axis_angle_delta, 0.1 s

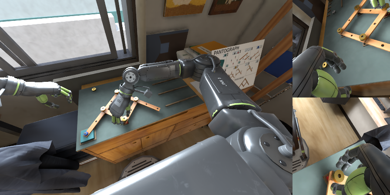R 346 -7 59, 0 -1 -100, -53 85 -1, 33, tips 15 23 125, 23 71 126, 6 71 125, -10 40 66, -21 40 59. L 488 243 132, 0 0 -100, -34 94 0, 36, tips 14 -22 124, 23 -73 126, 6 -72 125, -10 -40 66, -21 -39 60. Base. Head -21 51. Camera 94 -27 509, 58 -23 -78, -36 -93 0

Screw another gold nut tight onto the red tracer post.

right position: -0.1 0.1 0.1; rotation: 0.00 0.00 1.00 25.3; gripper: 3.3; thumb: 0.0 0.0 0.0; index: 0.0 0.0 0.0; middle: 0.0 0.0 0.0; ring: 0.0 0.0 0.0; little: 0.0 0.0 0.0
left position: 0.0 0.1 0.0; thumb: 0.0 0.0 0.0; index: 0.0 0.0 0.0; middle: 0.0 0.0 0.0; ring: 0.0 0.0 0.0; little: 0.0 0.0 0.0
base: 0.0 0.0 0.0
head: 0.1 0.0
